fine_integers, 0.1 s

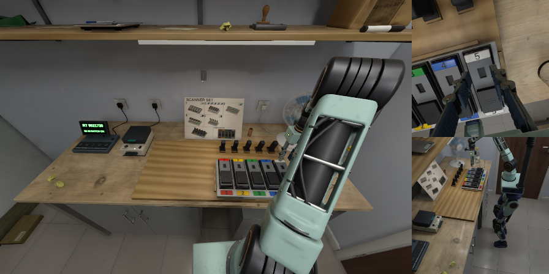R 453 -321 140, -1 0 -100, -8 -100 0, 38. Base. Camera 4 130 703, 74 -4 -67, -5 -100 0
45296,-32093,13958,-31359,1211,135,3822,0,0,0

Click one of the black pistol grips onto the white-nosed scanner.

50078,-32556,14858,-31372,1215,59,3821,-3,3,0
